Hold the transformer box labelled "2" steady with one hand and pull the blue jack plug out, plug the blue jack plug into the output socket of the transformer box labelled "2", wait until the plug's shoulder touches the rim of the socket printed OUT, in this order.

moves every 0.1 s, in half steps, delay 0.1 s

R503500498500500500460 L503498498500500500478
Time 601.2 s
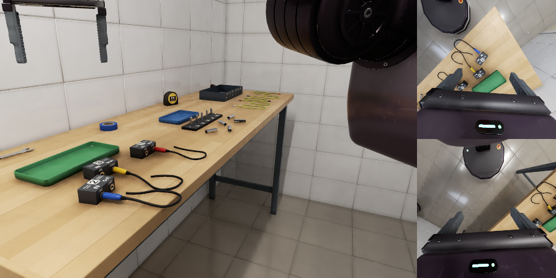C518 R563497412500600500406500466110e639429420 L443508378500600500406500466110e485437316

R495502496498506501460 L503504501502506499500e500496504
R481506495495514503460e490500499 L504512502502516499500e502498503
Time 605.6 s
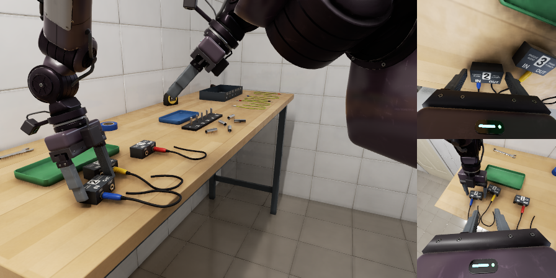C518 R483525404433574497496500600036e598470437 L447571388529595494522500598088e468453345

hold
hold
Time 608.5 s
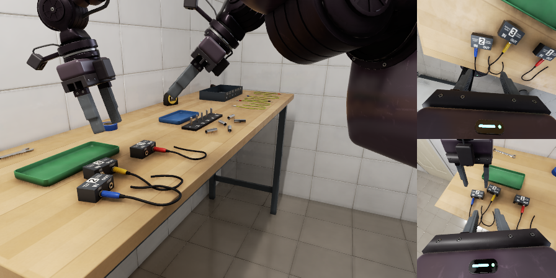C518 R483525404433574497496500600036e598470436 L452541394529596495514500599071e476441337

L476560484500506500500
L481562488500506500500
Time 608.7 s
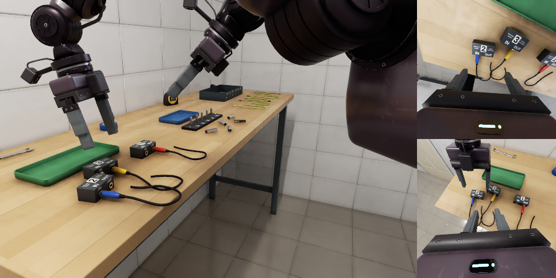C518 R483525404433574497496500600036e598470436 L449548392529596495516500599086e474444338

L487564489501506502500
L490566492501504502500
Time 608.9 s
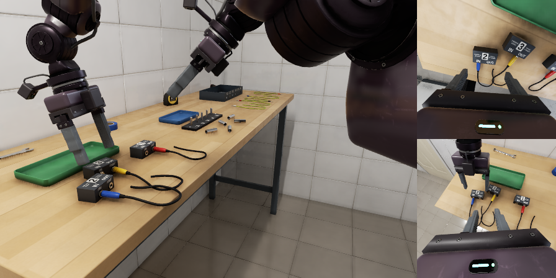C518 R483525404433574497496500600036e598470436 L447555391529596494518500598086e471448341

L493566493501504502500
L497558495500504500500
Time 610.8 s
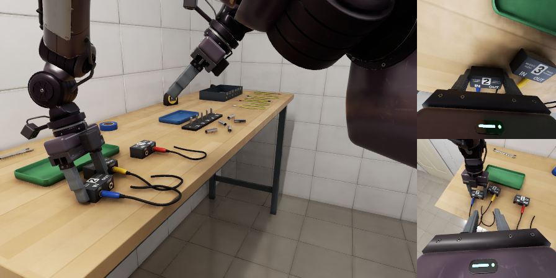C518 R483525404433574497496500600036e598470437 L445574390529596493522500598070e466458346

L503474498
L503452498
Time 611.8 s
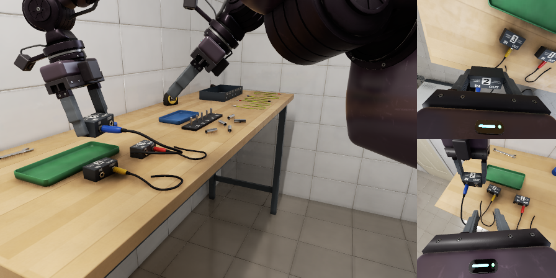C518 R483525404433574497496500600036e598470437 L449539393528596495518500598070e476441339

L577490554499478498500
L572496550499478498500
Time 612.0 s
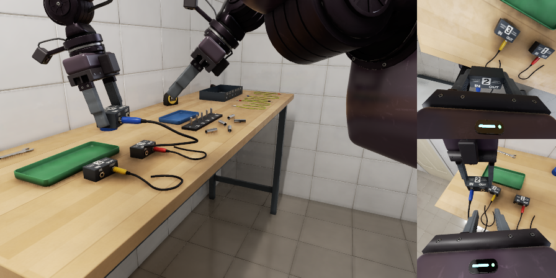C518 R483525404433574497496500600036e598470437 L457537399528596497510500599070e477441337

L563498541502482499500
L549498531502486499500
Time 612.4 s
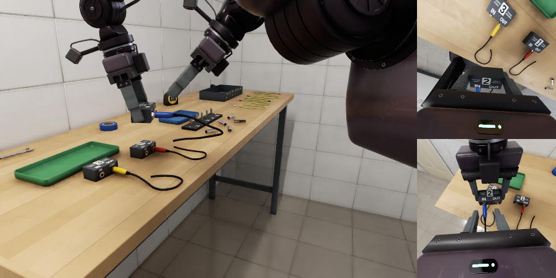C518 R483525404433574497496500600036e598470436 L468537407529596500497500600070e474444336

hold
L504498500
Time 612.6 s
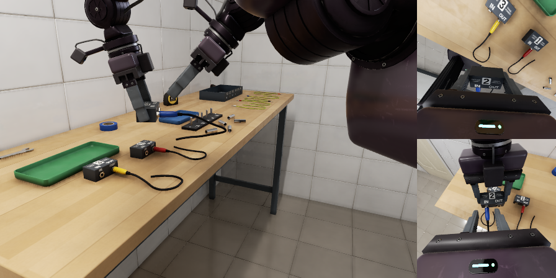C518 R483525404433574497496500600036e598470436 L470538408530596501496500600070e474444336

hold
hold
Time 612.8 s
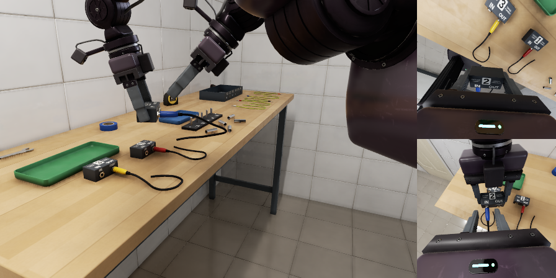C518 R483525404433574497496500600036e598470436 L470538409530596501496500600070e474445336

R499506498
R495516499
R492530498
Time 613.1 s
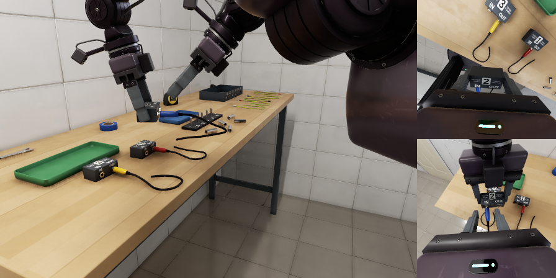C518 R483525404433574497496500600036e597470436 L470538408530596501496500600070e474445336

R492538498
R496536498
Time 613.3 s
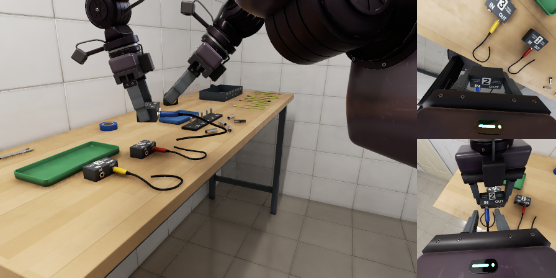C518 R481528405433574497496500600036e596472436 L470538408530596501496500600070e474445336

R499528498500502500500
R502520499
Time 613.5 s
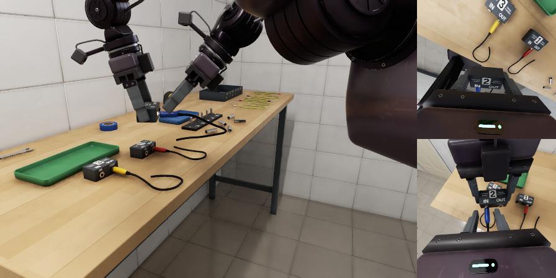C518 R480533404433574497496500600036e595474436 L470538408530596501496500600070e474445336

R503512498 L503496498
R503506498
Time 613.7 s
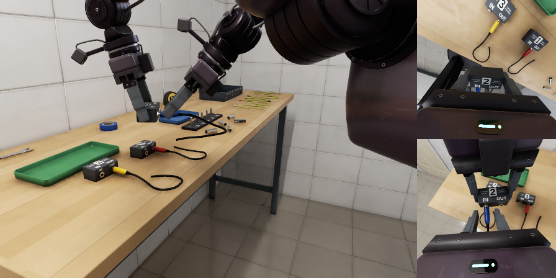C518 R480535404433575498496500600036e595475436 L470538408530596501496500600070e474445336

hold
hold
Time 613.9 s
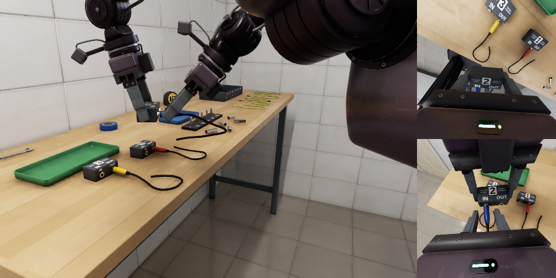C518 R480536404433575498496500600036e595476436 L470537408530596501496500600070e474444336

hold
R502496499501500502464
hold
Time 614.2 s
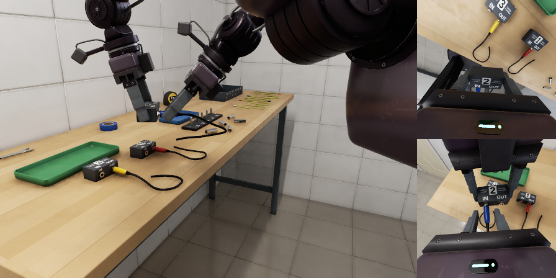C518 R480536404433575498496500600036e595476436 L470537408530596501496500600070e474444336

R504498500500500500500
hold
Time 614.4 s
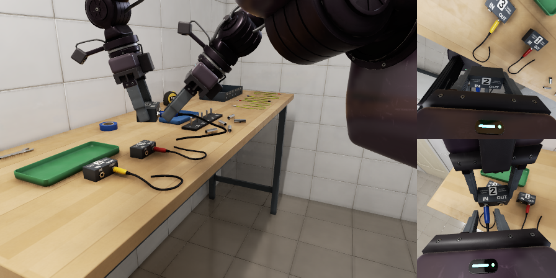C518 R480536404433574498496500600034e595476436 L470537408530596501496500600070e474444336

hold
hold
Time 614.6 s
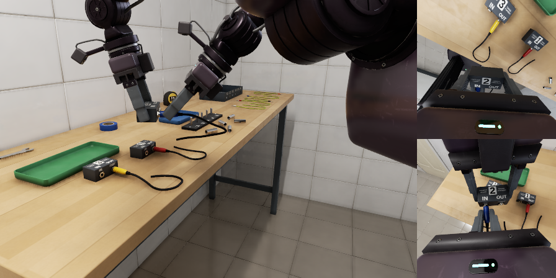C518 R480536404433574498496500600012e595476436 L470537408530596501496500600070e474444336

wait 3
R506498499 L502498499
R511498498 L499498498
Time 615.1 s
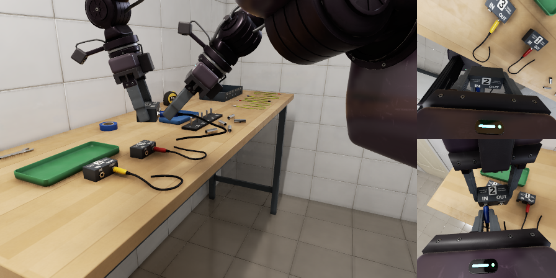C518 R480536404433574498497500600012e595476436 L470537408530595501496500600070e474445337

R515498498
R521498499 L496498498
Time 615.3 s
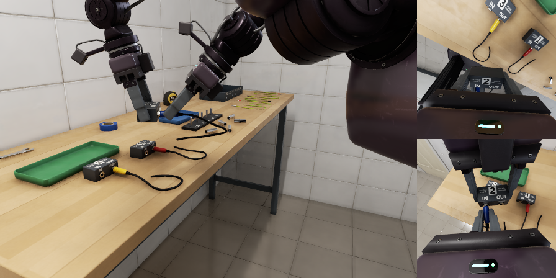C518 R481536404433574498497500600012e595476436 L470537408530595501496500600070e474445337

R528498499
R531498500
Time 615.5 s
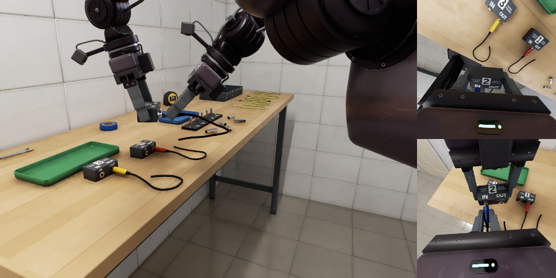C518 R482536404433574498496500600012e597476438 L470538408530595501496500600070e474445336

R532498499 L499498498499500503500
R531498500 L502496499
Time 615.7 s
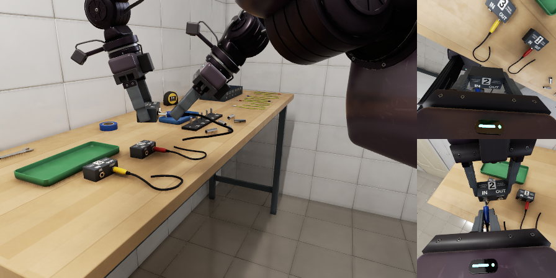C518 R485536405433574498496500600012e598476438 L470538408530595501496500600070e474445336

R526498501
R520498509
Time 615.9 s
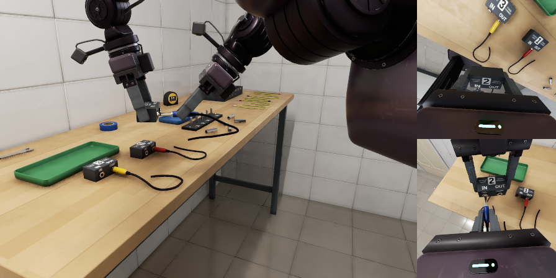C518 R488536405433574498497500600012e601476440 L470537409529596501496500600070e474444337

R514498519
R510500529
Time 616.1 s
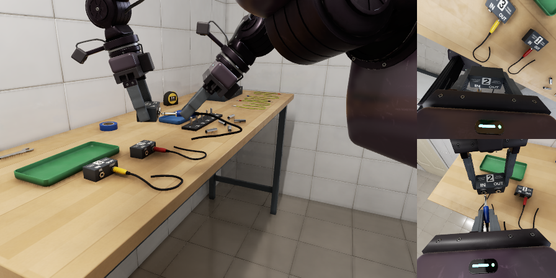C518 R489536406433574498496500600012e602476441 L470537408529596501496500600070e474444337

R506500534
R502498529
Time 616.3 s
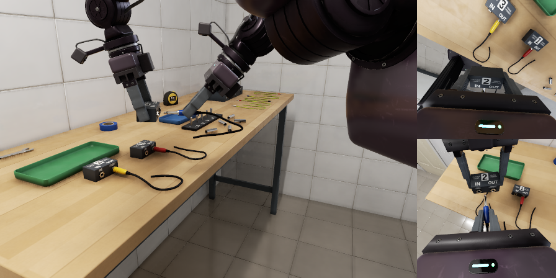C518 R490536411433574498496500600012e605476442 L470537408529596501496500600070e474444337

R500498519
R499498510
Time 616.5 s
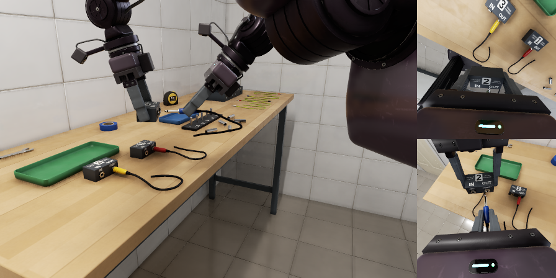C518 R490536413433574498496500600012e605476442 L470537409529596501496500600070e474444337

R499498503
R499498498
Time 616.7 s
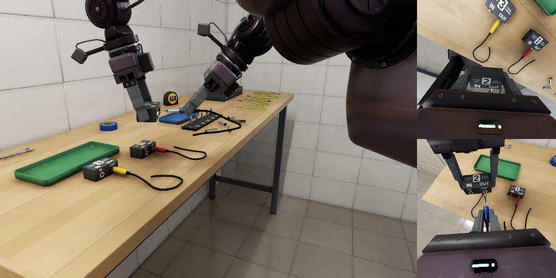C518 R489536414433574498496500600012e605476443 L470537408529596501496500600070e474444337

hold
R501498497
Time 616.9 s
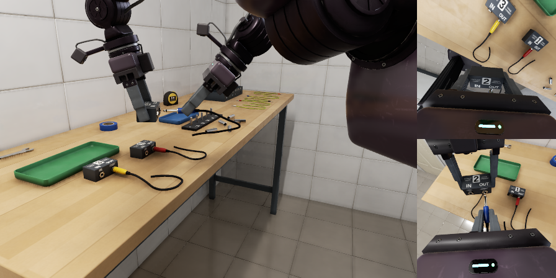C518 R489536414433574498496500600012e605476442 L470537408529596501496500600070e474444337

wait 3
R501498497
R499498498
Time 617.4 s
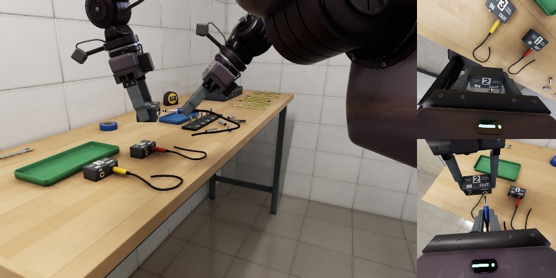C518 R488536414433574498496500600012e604476442 L470537408529596501496500600070e474444337

R495498499
R492498498
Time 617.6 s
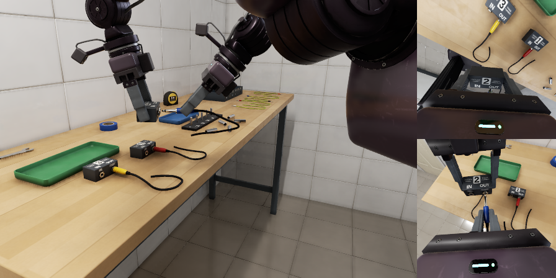C518 R488536414433574498496500600012e604476442 L470537408529596501496500600070e474444337

R490498499
R489498497
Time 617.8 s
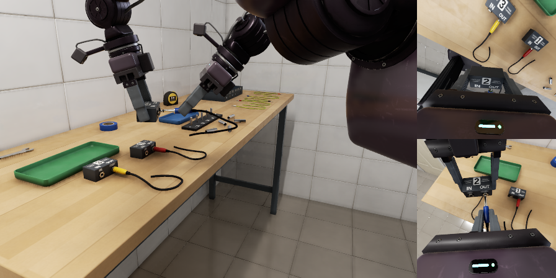C518 R486536414433574498497500600012e603476441 L470538408529596501496500600070e474444337

R486498497
R485498498 L506496499
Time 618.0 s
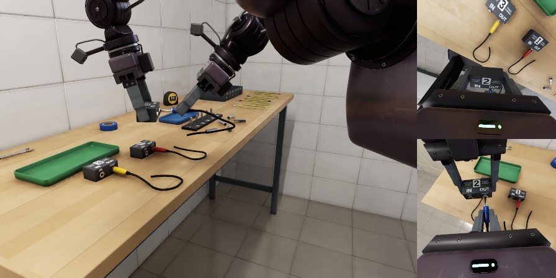C518 R485536414433574498497500600012e602476441 L470538408529596501496500600070e474444337

R482498497
R482498497 L509496499
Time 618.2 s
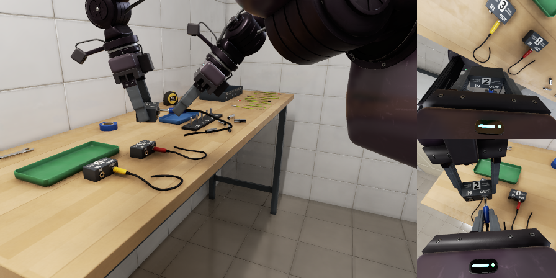C518 R483536414433575498497500600012e600476440 L470538408529596501496500600070e474444337

R482498497 L512496500
R482498497 L516496500
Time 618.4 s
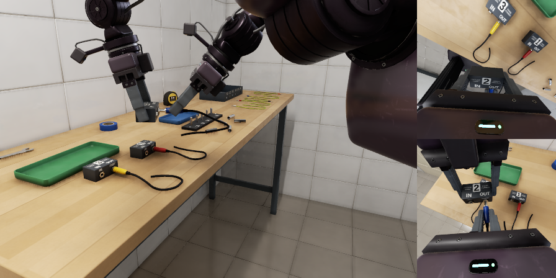C518 R482536414434575498496500600012e598476439 L469538408528596501495500600070e474444337

R484498496
L515496498
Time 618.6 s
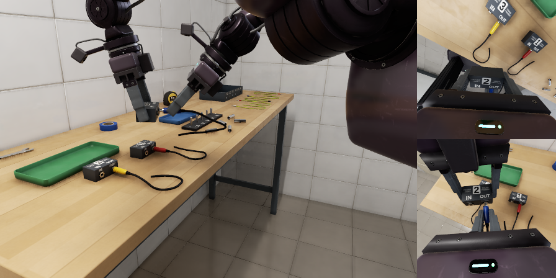C518 R480536414434575497496500600012e598477438 L470538408528596501495500600070e474444336

R493498497
hold
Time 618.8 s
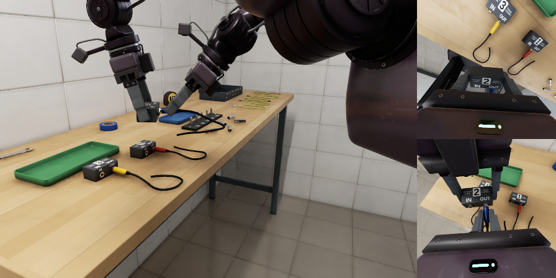C518 R480536413434575498496500600012e597476438 L470538408528596501495500600070e474444336

R496498498 L510496501
R499498498 L507496500
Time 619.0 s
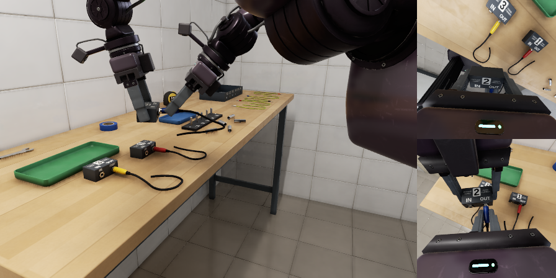C518 R480536413434575498496500600012e597476438 L470538408528596501495500600070e474444336

R501498497 L506498499
L506498499
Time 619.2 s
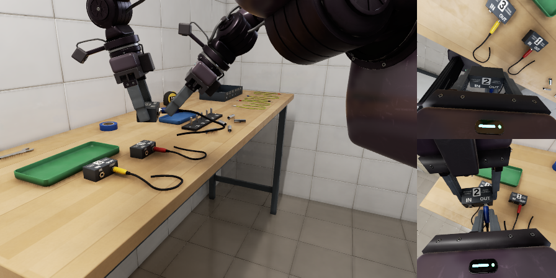C518 R480536413434575498497500600012e597477438 L470538408529596501496500600070e474444337

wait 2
R501496497499500503518
hold
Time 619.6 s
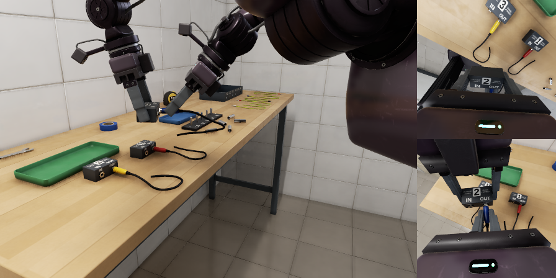C518 R480536413434575498497500600012e597477438 L470538408529596501496500600070e474444337

hold
hold
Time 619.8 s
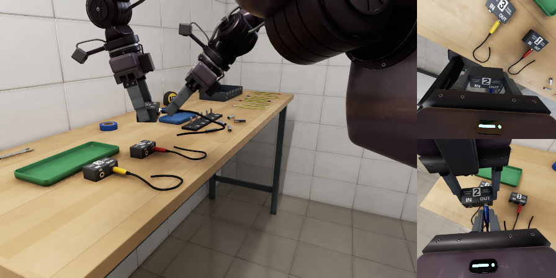C518 R480536413433575498497500600012e597477438 L470538408529596501496500600070e474444337

hold
R502500499500500500500
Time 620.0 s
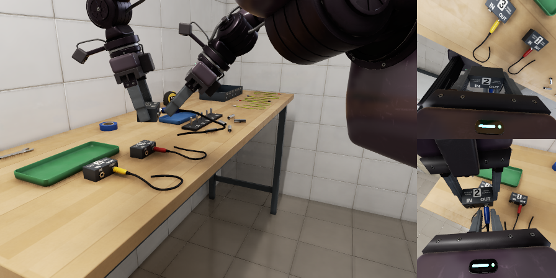C518 R480536413433574498497500600026e597477438 L470538409529596501496500600070e474444337

R504488500
R506470499
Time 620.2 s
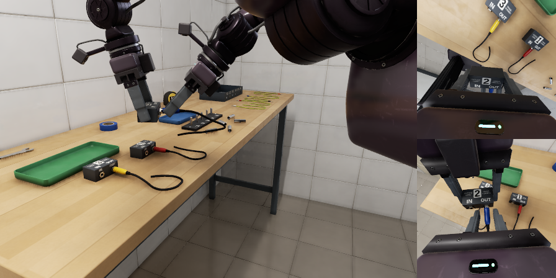C518 R479536413433574498496500600030e597476438 L470538409529596501496500600070e474444337

R514448501
R526428501
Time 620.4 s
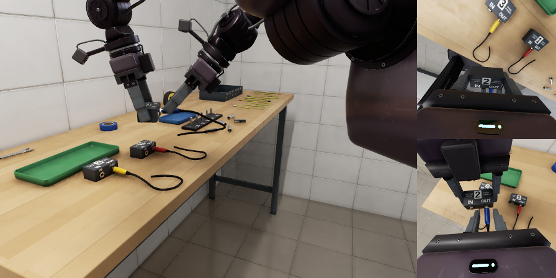C518 R480533413433574498497500600030e597475438 L470538409529596501496500600070e474444337

R537424499 L495496491500502500500
R539436499 L481496481500506500500
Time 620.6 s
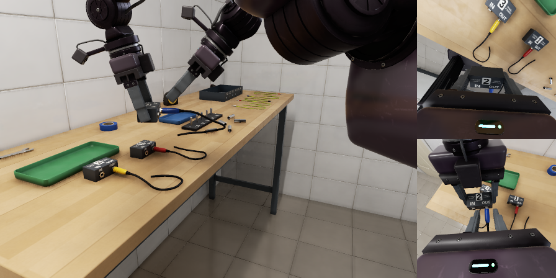C518 R482526413433574498496500600030e600472438 L470538409529596501496500600070e474444337

R534456498 L467496469501510502500
R525472499 L450496456501516502500
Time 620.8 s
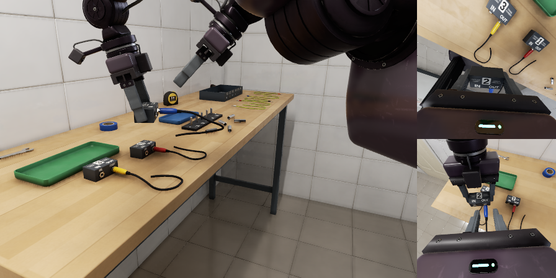C518 R487518414433574498497500600030e605467440 L467537406529596500499500600070e474444336

R516484500 L439498446500520500500
L434500442500522500500
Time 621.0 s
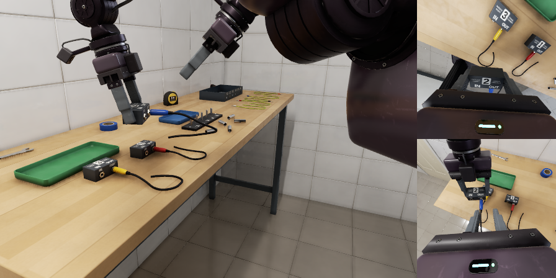C518 R489515414433574498497500600030e606466440 L461537401529596498506500600070e476442335

L436508445500520500500
L448522452500516500500
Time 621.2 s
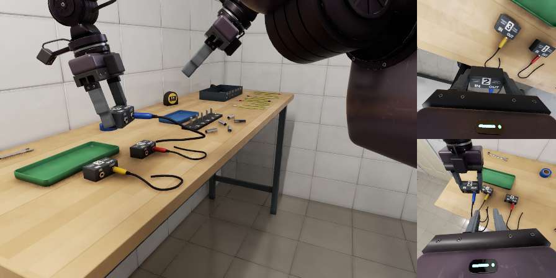C518 R489515414433574498497500600030e606466440 L455538396529596497512500599070e476441336

L466536467498512501500
L485548483
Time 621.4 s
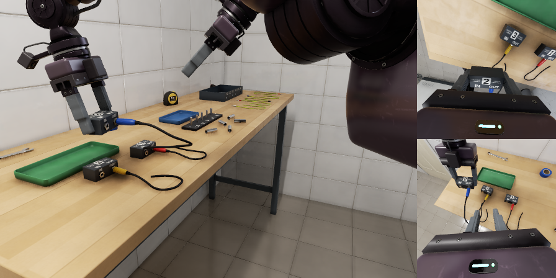C518 R489515414433574498497500600030e606466440 L449540391529596495519499598070e476442337

L496554493
L501554497
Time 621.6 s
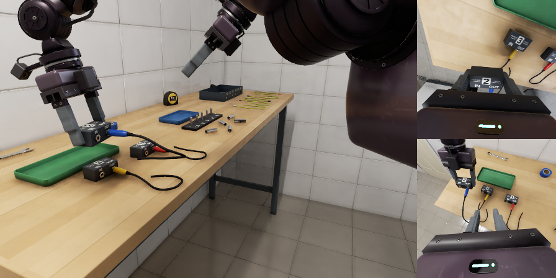C518 R489515414433574498497500600030e606466440 L446546389529596493521500598070e474444339

L503554498
L503554498
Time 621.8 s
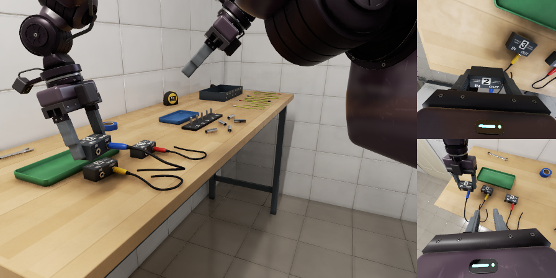C518 R489515414433574498497500600030e606466440 L446552389529596493521500598070e472447339

L503554498
L503554498
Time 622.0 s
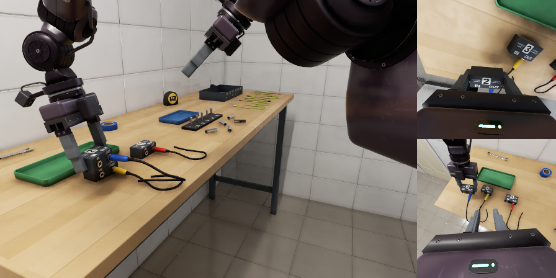C518 R489515414433574498497500600030e606466440 L446558389529596493521500598070e470450340

L502548499
L502540499
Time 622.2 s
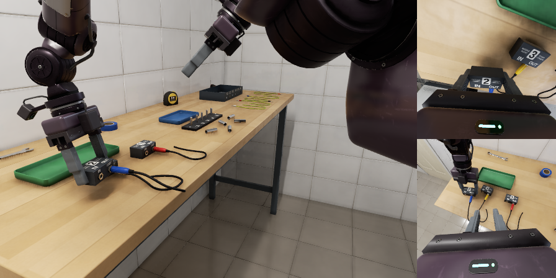C518 R489515414433574498497500600030e606466440 L446566388529596493521501598070e467455342

L503528498
L503518498
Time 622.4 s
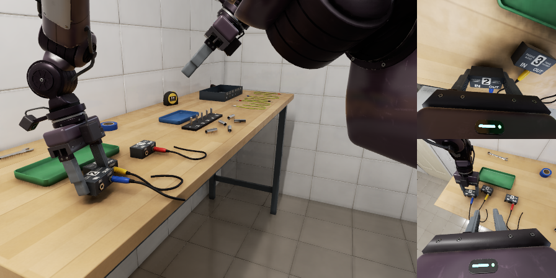C518 R489515414433574498497500600030e606466440 L446571388529596493521501598070e466457343

L502508499
L503504498500502500500
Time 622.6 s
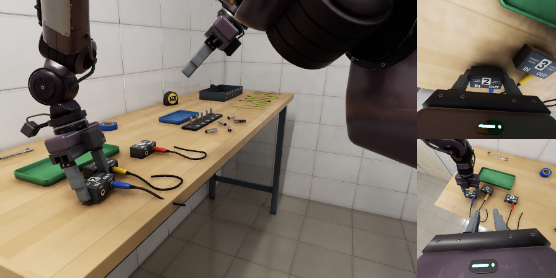C518 R489515414433574498497500600030e606466440 L446572389529596494521500598070e466457343

hold
L502498499
